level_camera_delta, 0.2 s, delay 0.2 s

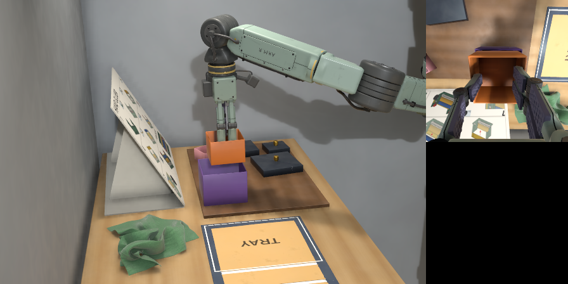R 11 453 1295, 1 100 0, 14 0 -99, 53. Base. Camera 620, -1 34 94, 100 4 0

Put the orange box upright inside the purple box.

R490502496499501501501 B500500500
